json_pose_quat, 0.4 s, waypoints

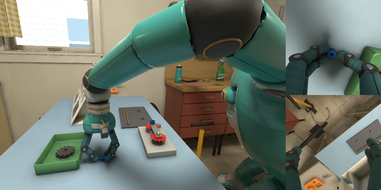R 478 -167 341, 0 0 -100, 0 100 0, 126, tips 0 -75 146, 12 74 147, -12 74 147. L 523 426 17, 1 0 -100, 68 74 1, 16, tips 0 17 146, 12 -16 146, -12 -16 146. Base. Camera 253 725 318, 40 -88 -26, -91 -42 3
{"right": {"position": [0.478, -0.167, 0.341], "rotation": [0.002, 0.000, 1.000, 0.001], "gripper": 0.126, "thumb": [0.000, -0.075, 0.146], "index": [0.012, 0.074, 0.147], "middle": [-0.012, 0.074, 0.147]}, "left": {"position": [0.523, 0.426, 0.017], "rotation": [0.002, 0.364, 0.932, 0.003], "gripper": 0.016, "thumb": [0.000, 0.017, 0.146], "index": [0.012, -0.016, 0.146], "middle": [-0.012, -0.016, 0.146]}, "base": [0.000, 0.000, 0.000]}

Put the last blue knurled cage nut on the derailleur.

{"right": {"rotation": [0.001, 0.000, 1.000, 0.000]}, "left": {"position": [0.522, 0.426, 0.021], "gripper": 0.000, "thumb": [0.000, 0.013, 0.146], "index": [0.012, -0.010, 0.147], "middle": [-0.012, -0.011, 0.146]}, "base": [0.000, 0.000, -0.001]}
